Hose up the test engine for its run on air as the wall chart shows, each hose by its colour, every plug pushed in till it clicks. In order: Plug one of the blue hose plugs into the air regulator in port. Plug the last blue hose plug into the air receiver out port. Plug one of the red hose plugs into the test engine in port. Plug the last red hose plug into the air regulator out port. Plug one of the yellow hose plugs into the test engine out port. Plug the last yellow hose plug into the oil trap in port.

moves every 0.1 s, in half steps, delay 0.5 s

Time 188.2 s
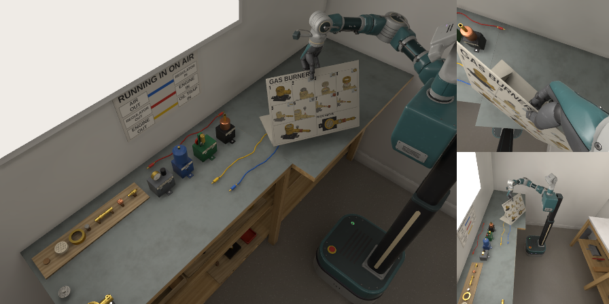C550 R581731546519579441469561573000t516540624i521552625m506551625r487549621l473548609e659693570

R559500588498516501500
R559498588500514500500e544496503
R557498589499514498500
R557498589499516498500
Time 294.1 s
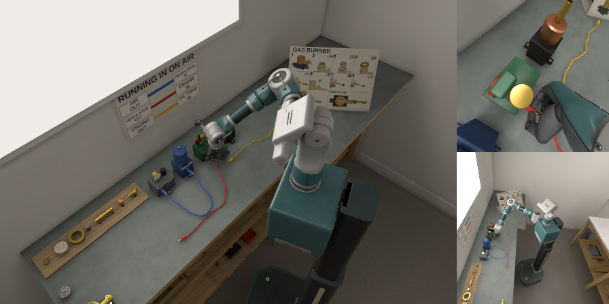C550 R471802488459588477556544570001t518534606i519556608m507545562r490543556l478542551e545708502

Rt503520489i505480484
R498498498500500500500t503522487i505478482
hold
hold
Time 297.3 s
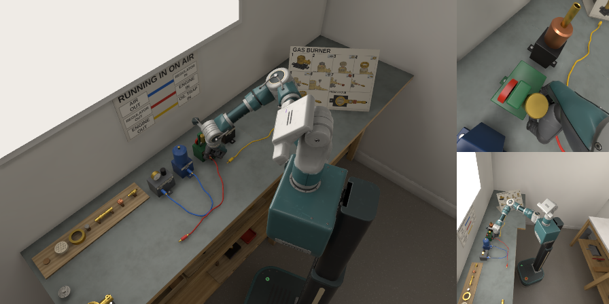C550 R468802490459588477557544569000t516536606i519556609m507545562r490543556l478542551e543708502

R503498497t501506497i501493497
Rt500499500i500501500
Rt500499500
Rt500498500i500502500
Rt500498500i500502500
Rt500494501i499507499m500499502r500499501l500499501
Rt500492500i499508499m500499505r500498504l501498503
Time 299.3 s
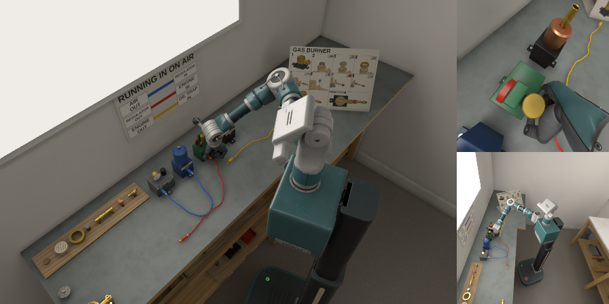C550 R469801491459588477556544570012t517528606i517567608m507543574r490540566l478539559e545707502

R521470475524474490500
R518472473523476493500
R519472475523476493500
R519476475523478491500e490484500
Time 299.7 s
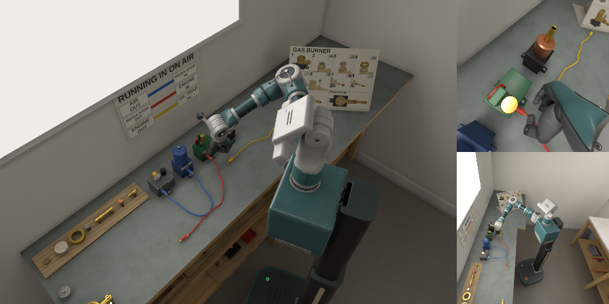C550 R477790490462590480553539575012t517528606i517567608m507543574r490540566l479539559e553704503

R516480480519482494500
R511484483513486495500
hold
R503496495502498500500
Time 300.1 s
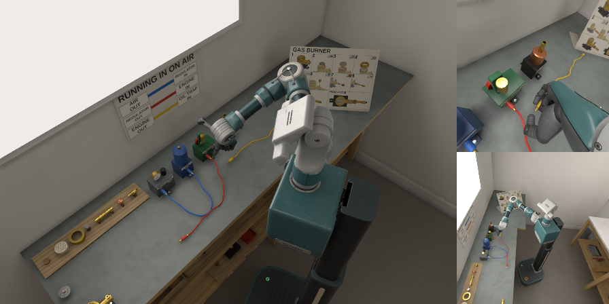C550 R481784485470595489539523589012t517528606i517567608m507543574r490540566l479539559e553702503

hold
hold
B499500500
B491498497
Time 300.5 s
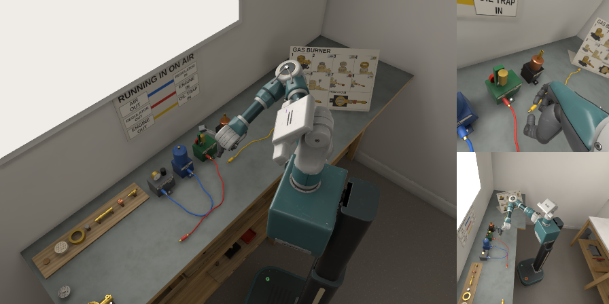C550 R484780482475597497528510595012t517528606i517567608m507543574r490540566l479539559e551700503

B476494493
B461491489
B453490486
B455490486
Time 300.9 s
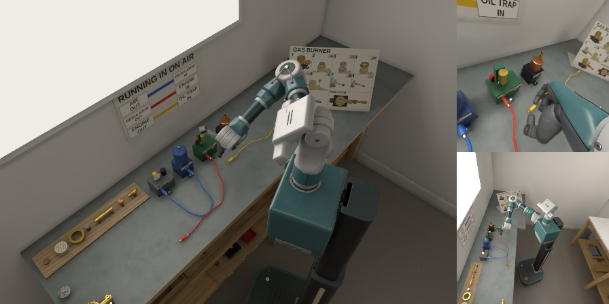C550 R484780482475597498528510595012t517528606i517567608m507543574r490540566l479539559e551700503

R495500497 B465492490
B482496495
hold
hold
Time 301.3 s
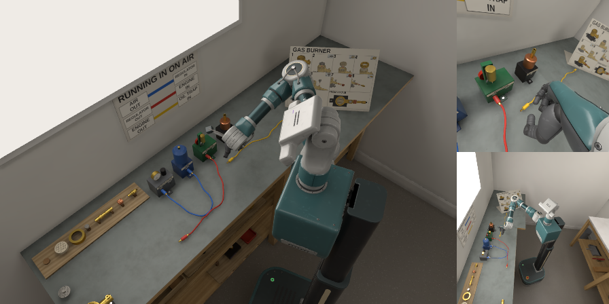C550 R498780482475597498530510595012t517528606i517567608m507543574r490540566l479539559e569700500

hold
hold
hold
hold
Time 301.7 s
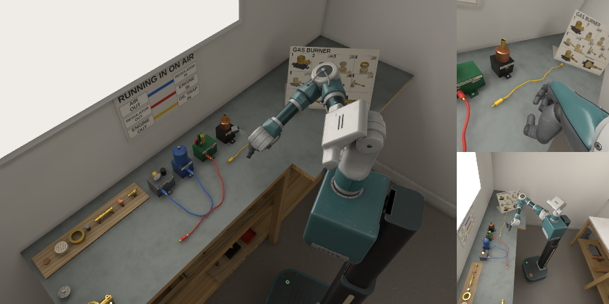C550 R515780481474597499533510594012t517528606i517567608m507543574r490540566l479539559e580700498

hold
hold
R482504472502490499500t500499500
R462508446502480499500
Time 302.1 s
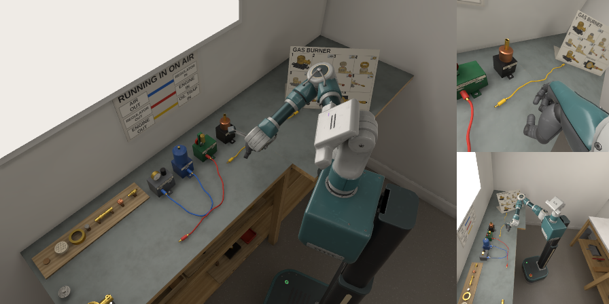C550 R512780481475597499533510594012t517528606i517567608m507543574r490540566l479539559e580700498

R444510426502472501500
R435512416502470501500
R433514411502468501500e399504474
R435516410504466501500
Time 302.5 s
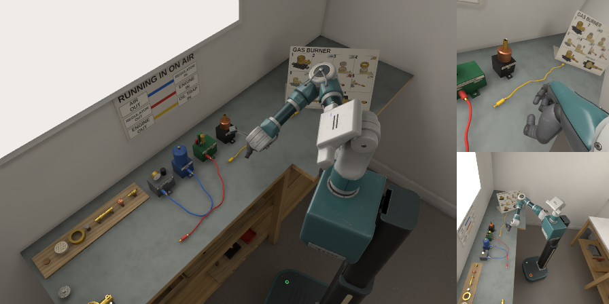C550 R513780481475597499532510594012t517528606i517567608m507543574r490540566l479539559e578700498

R435514410502466501500
R436514412502466501500
R434514413502466501500
R433514411502466501500
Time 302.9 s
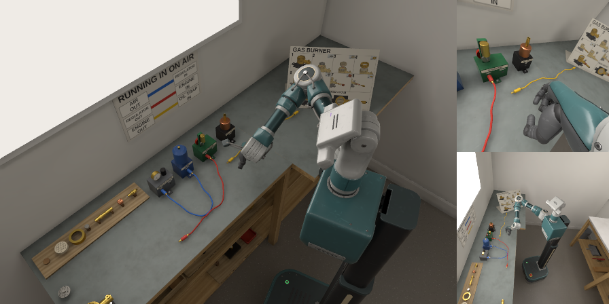C550 R501783465475597495512508599013t517527606i517567608m507543574r490540566l479539559e558701494

R433514411502466501500
R433514411503466503500e429506445
R434514413503466503500e434506442
R434512413502466501500
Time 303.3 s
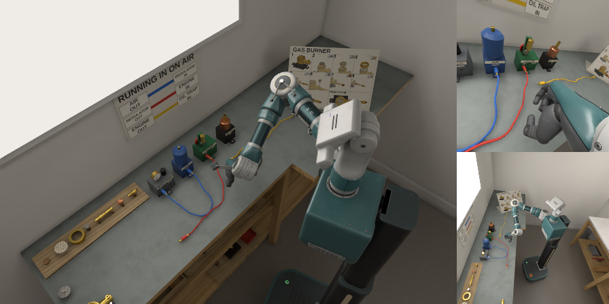C550 R487787446476597492487505599013t517527606i517567608m507543574r490540566l479539559e539704485

R436514412502466501500
R436516412502466501500
R440522419502470501500
R450530431501474504500
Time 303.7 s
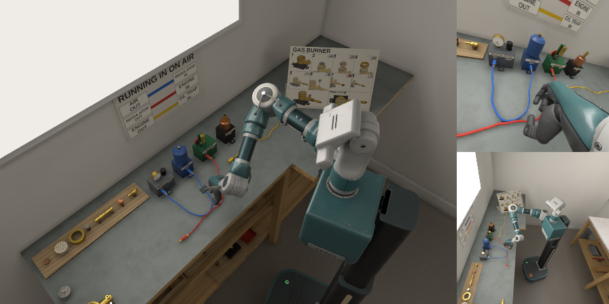C550 R473790427478597488463503593013t517527606i517567608m507543574r490540566l479539559e524706473

R472540458501484502500
R492542486
R501528498
hold
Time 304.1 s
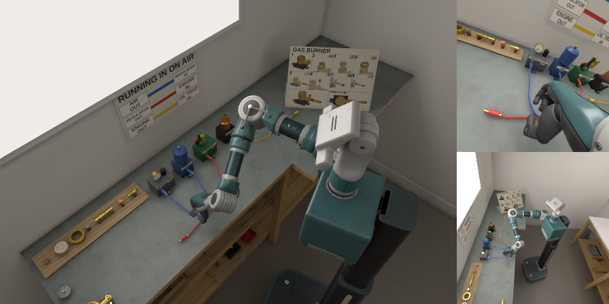C550 R459794409481597485441501581013t517527606i517567608m507543574r490540566l479539559e513709460

R502500499501500502500
hold
hold
hold
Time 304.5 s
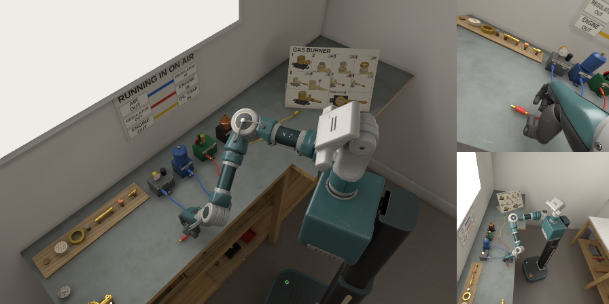C550 R453802401482597484434500575013t517527606i517567608m507543574r490540566l479539559e510714455

hold
R500500500
hold
hold
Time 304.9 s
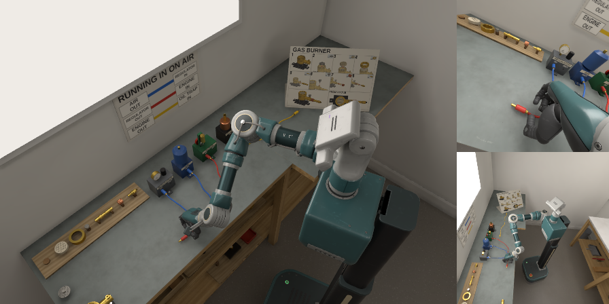C550 R454802401481597484434500575013t517527606i517567608m507543574r490540566l479539559e511714455

hold
R499500496
R496502495
R493504491
R492506492
R493506491
R493506491
R493506491
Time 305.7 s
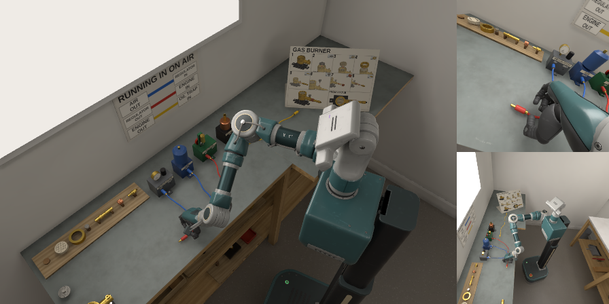C550 R453802401481597484434500575013t517527606i517567608m507543574r490540566l479539559e510715455

R496508493
R496510495
R496510495
R496510495
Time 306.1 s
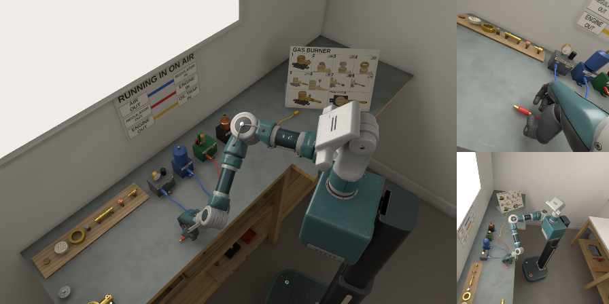C550 R451804400481597484434500575013t517527606i517567608m507543574r490540566l479539559e510716453

R499510496
R501510498
R501510498
R501510498
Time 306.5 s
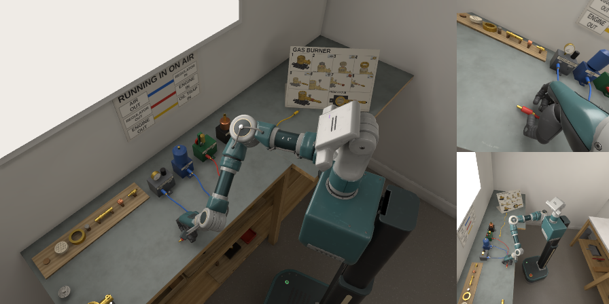C550 R450805399481597484434500575013t517527606i517567608m507543574r490540566l479539559e509717452

R500512500
R502512499
R501510498
R501500498i500501500
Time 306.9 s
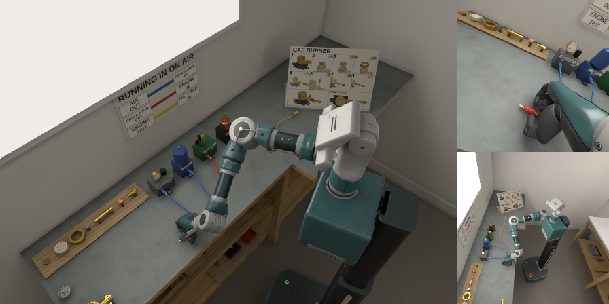C550 R450808399481597484434500575013t517527606i517567608m507543574r490540566l479539559e509719451

Rt500499501
Rt500499501
hold
hold
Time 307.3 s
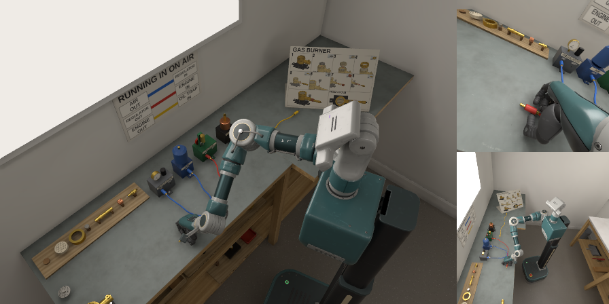C550 R450809399481597484434500575012t517527606i517566608m507543574r490540566l479539559e509720450

hold
Rt500499501
R499502498
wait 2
Rt500502501i500497500
Rt500505500i500495500
hold
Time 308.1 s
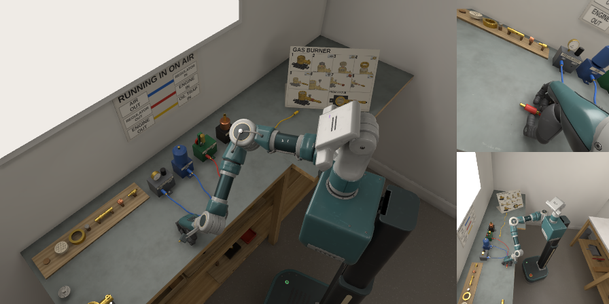C550 R450809399481597484434500575013t517527606i517567608m507543574r490540566l479539559e509720450

R500504500500502500500i500495500
R502502499i500495500
hold
R501502498t500502500i501495500
Rt500503500i501495500
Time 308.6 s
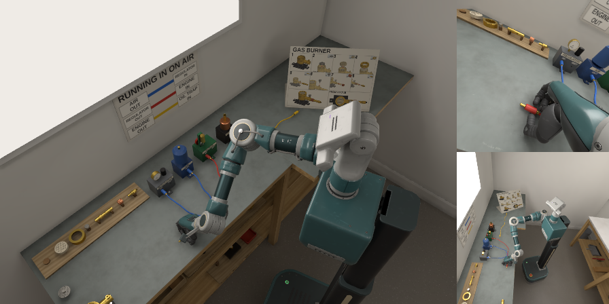C550 R450809399481597483434500575008t517530606i518563608m507543574r490540566l479539559e509720450

R501504498t500501500i500499500
Rt501507497i501493496m500500499r500500498l500500499
Rt502516491i503486490m500500497r500500497l501500497
R501502498t503522487i505481486r500500497
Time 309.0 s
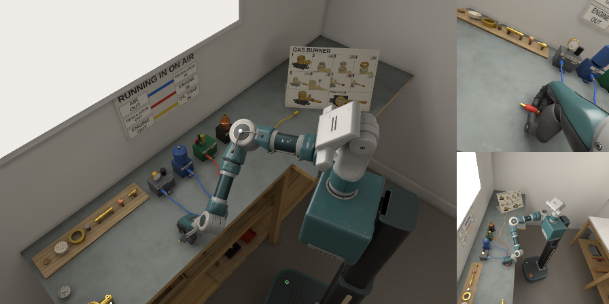C550 R450809399481597483434500575004t517532606i518558608m507543574r490540566l479539559e509720450

Rm500500497r500500497l501501497
Rt503521488i505480487m500500497r500500497
Rm500500497r500500497l500500498
Rm500500497r500500497l500500498
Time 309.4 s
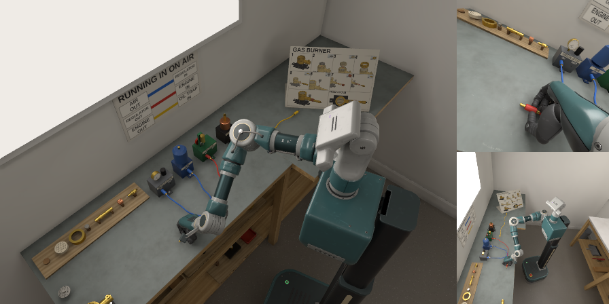C550 R450810399481597483434500575001t518534605i519556607m507543573r490540565l479539558e509720450

hold
R501496498t502520488i504481487m500500497r500501497l500501498
R501478498t502518490i504482489m500500497l500501498
R500458500t502516491i503484490m500500497r500501498
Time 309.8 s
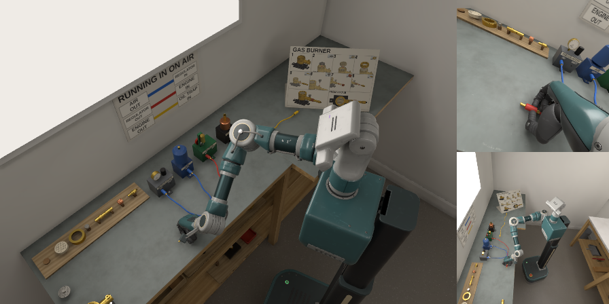C550 R450810399481597484434500575000t518535605i519556607m507544569r490540561l479540555e509720450

R500448508498510499500t501511494i502488493m500501497r500501498l500501498
R502448516495520497500t501507497i501492496
R502458522493528496500t501506497i500493496r499501499l500501499
R502472529491534496500m500501500r499501499
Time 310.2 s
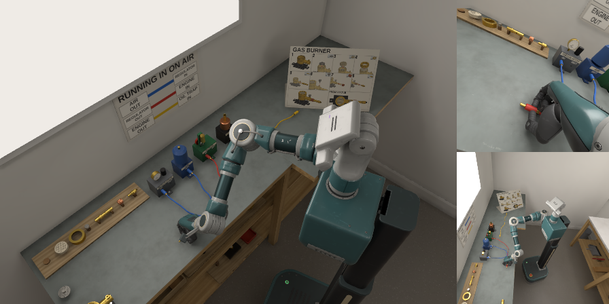C550 R450808399481597483434500575000t517535606i519556607m507544565r490541558l479541552e509719451

R502486531489538497500r499502500
R503494532489538499500t501506497
R503498532489538499500
R503498532487536499500l500500501
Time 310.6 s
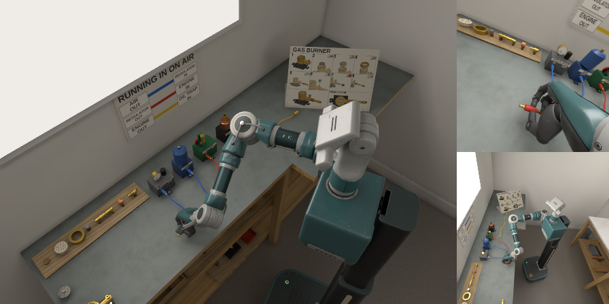C550 R450798402481597483444504583001t517535606i519556608m507545562r490542556l478542550e510713454

R502500531487536499500
R505500532490538501500
R504500530490538501500
R502500531488536501500
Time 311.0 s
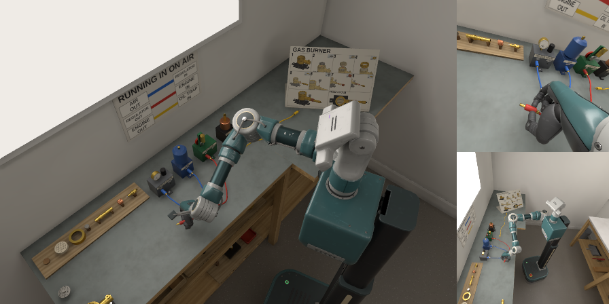C550 R450796408477595481466511593001t517534606i518556608m507545562r490543556l478542550e511714456

R502500531487536499500
R504500530489536499500
R502498531490538501500
R502500531488538501500
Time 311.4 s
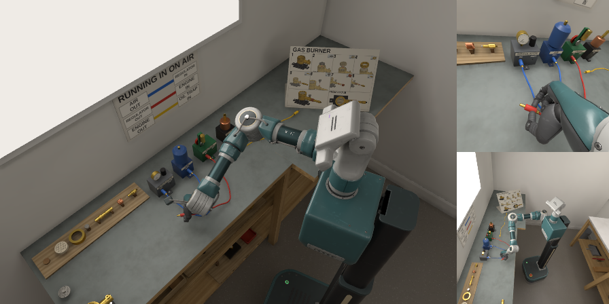C550 R450796415472594479493519598001t517534606i519556608m507545562r489544556l478542551e514716460

R502500531488536501500
R504502530488536501500
R504506528488538501500
R502512531490538501500
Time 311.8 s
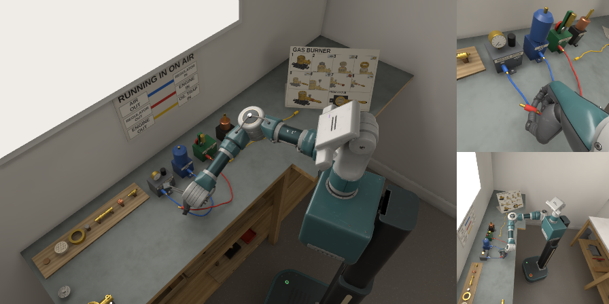C550 R450796423465592480522529593001t517534606i519556608m507545562r489544556l478542551e517719463

R500522531490534503500
R495530533493530504500
R484524533495520505500
R477514529499510502500
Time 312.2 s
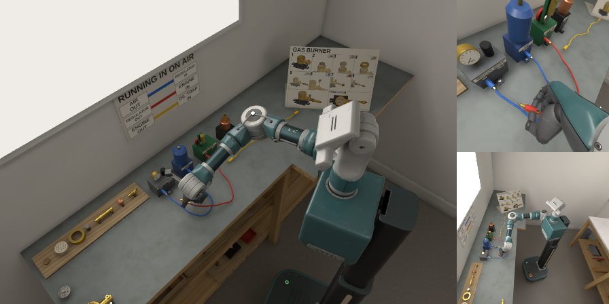C550 R450796430459589482546537580001t517534606i519556608m507545562r489544556l478542551e520722466

R482504517
hold
hold
hold
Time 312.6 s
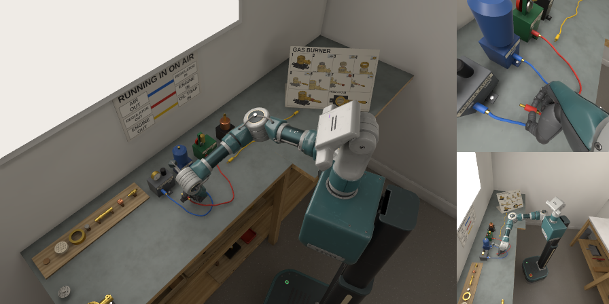C550 R448802438454587486561543566001t517534606i519556608m507545562r489544556l478542551e522726467

hold
hold
R488498510498504499500t502509496i502490494
R477498521498506499500t502509495
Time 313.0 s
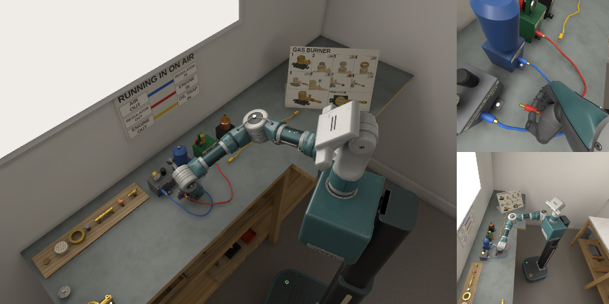C550 R446802440453587487562543566001t517534606i519556608m507545562r489544556l478542551e521726467

R469498530498508499500t502511495i503488493
R467496530497508497500
R472496525
R480498516
R490498509
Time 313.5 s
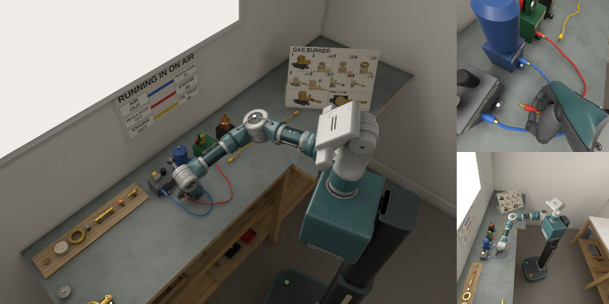C550 R444802442453588487563543564001t518534606i519556608m507545562r489544556l478542551e520726465

R499498502
hold
hold
R499500498
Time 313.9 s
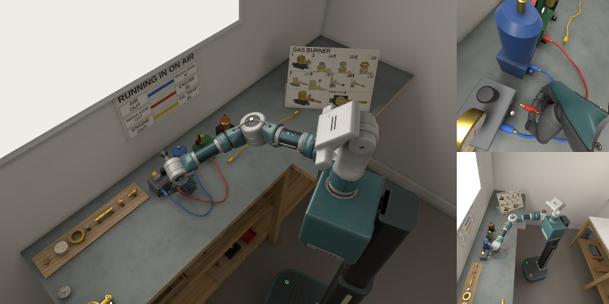C550 R437802448455588487567543561001t518534606i519556608m507545562r489544556l478542551e517726462

R498500501501498502500
R496500501
R497498503
R496498501
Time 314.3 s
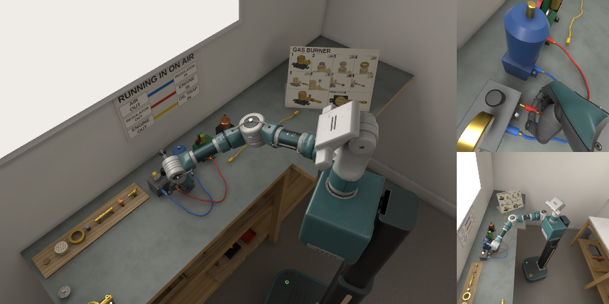C550 R436802449454588487566543561001t518534606i519556608m507545562r489544556l478542551e517726462

R498496501
R498496501
R498498501500502500500
R496500501
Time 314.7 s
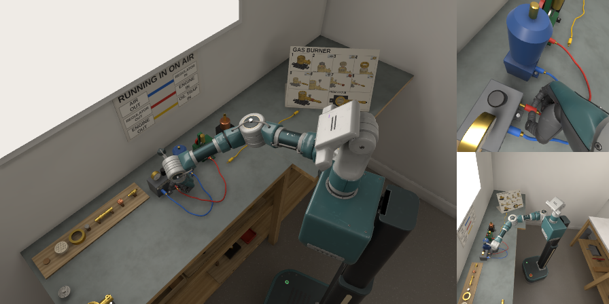C550 R435802450454588487566544562001t518534606i519556608m507545562r489544556l478542551e517726461

R495500504500502500500
R495498504500502500500t501512494
Rt502514492i503486491
Rt503517491i504484489
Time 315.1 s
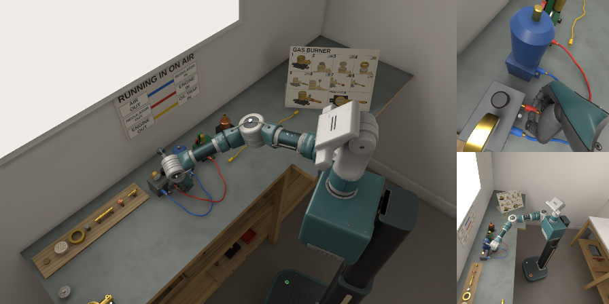C550 R435802450454588487566544561001t518534606i519556608m507545562r489544556l478542551e517726461

Rt503519490i504482488
Rt504520488i505480486
R496498501t504522486i505478484
hold
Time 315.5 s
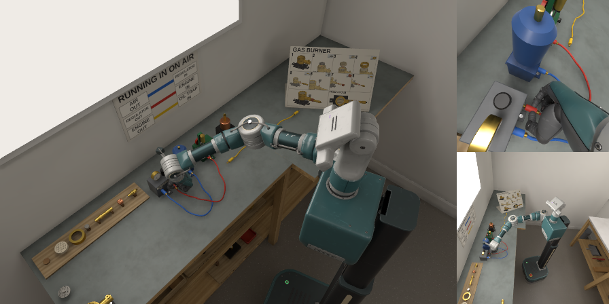C550 R434802451454588487567544560001t517535606i519556608m507545562r489544556l478542551e516726460

R495496504
R491496507500502500500
R488496510
R488496510
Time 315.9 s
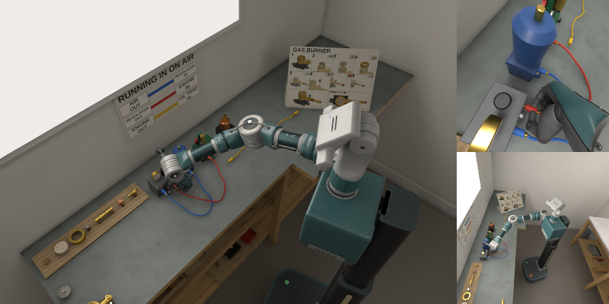C550 R434802451454588487567544560000t517535606i519556608m507545562r489544556l478542551e516726460

R486494510502502501500
R485494513
R483494513501502502500
R483494513501504502500
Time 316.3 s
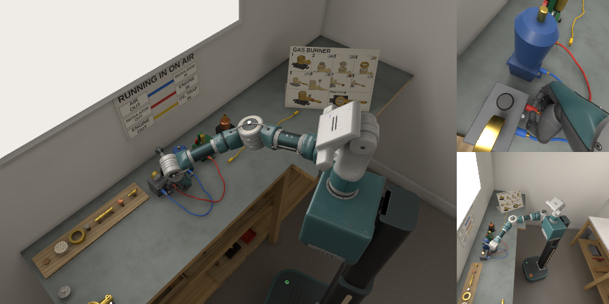C550 R433802451454588487568544559000t517536606i519556608m507545562r489544556l478542551e515726458

R483494513
R483494513502504501500
R485494513501506502500
hold
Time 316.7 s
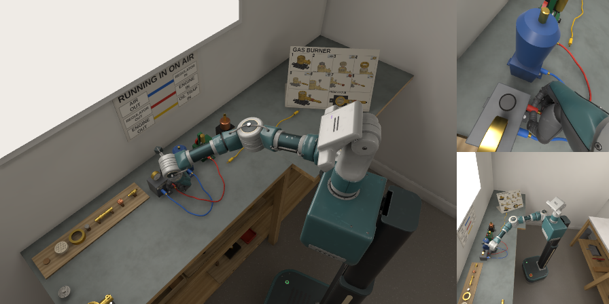C550 R432802452454588488568543559000t515536605i518556608m507545562r489544556l478542551e514726457

R484494511500502500500
R484494511502502499500
hold
hold
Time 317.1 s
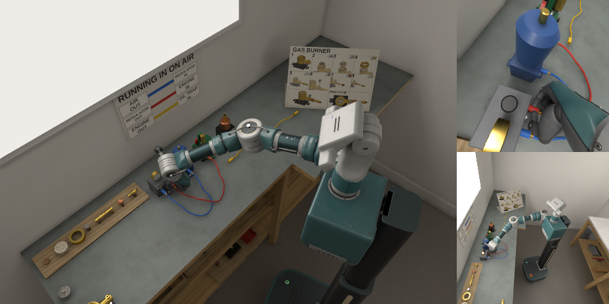C550 R432802452453588490570544556000t514537605i518557608m507545562r489544556l478542551e513727456

R487494512501492504500
R487494512503486503500
R487494512503484503500
R488494508503486503500
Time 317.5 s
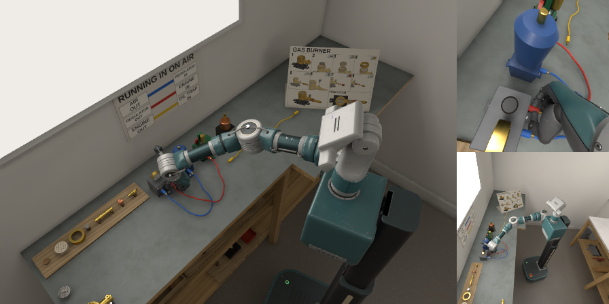C550 R432802452454588491572543555000t513537605i518557608m507545562r489544556l478542551e513727455

R490494507503488503500
R490494507502490501500
hold
R488494508501496502500
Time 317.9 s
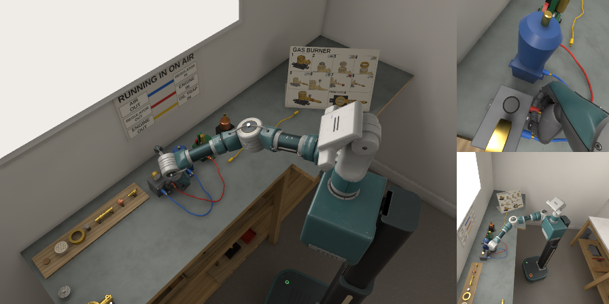C550 R431802453453588488567544560000t514537605i518557608m507545562r489544556l478542551e514726457

hold
hold
R497496503500502500500
R503496497499504498500
